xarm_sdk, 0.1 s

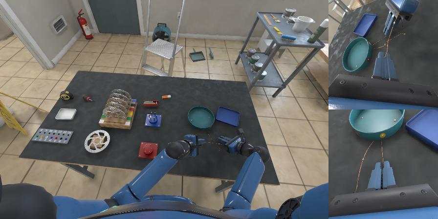R 479 -320 820, 62 43 -66, 57 -82 0, 7. L 426 -182 899, 47 -67 -58, -81 -7 -58, 2. Base. Camera 105 3 1611, 59 2 -81, 4 -100 0
right.set_servo_cartesian([478.7, -319.9, 820.0, 179.8, -48.6, 34.8])
right.set_gripper_position(63)
left.set_servo_cartesian([426.4, -181.6, 898.8, -134.9, -35.3, -115.1])
left.set_gripper_position(16)
base.move(0.0, 0.0, 0.0)

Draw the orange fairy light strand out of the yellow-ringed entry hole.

right.set_servo_cartesian([475.5, -322.0, 820.2, 179.9, -48.0, 34.7])
right.set_gripper_position(0)
left.set_servo_cartesian([425.5, -182.1, 899.1, -134.9, -35.2, -115.1])
left.set_gripper_position(2)
base.move(0.1, 0.0, 0.0)
